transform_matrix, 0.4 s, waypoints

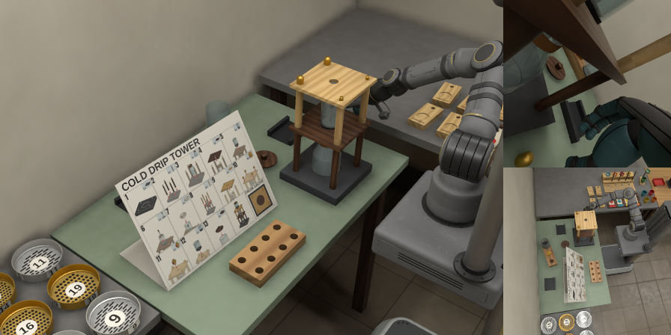R 508 -238 116, 26 -14 -96, 87 46 17, 32, tips 12 17 104, 20 62 105, 5 61 105. Base. Camera -258 1199 1237, 48 -61 -63, -79 -61 -1
matrix: -0.413 0.874 0.256 0.508 0.878 0.457 -0.144 -0.238 -0.243 0.165 -0.956 0.116; gripper: 0.032; thumb: 0.012 0.017 0.104; index: 0.020 0.062 0.105; middle: 0.005 0.061 0.105
base: 0.000 0.000 0.000

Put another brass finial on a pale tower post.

matrix: -0.425 0.863 0.271 0.509 0.869 0.474 -0.145 -0.237 -0.254 0.174 -0.952 0.018
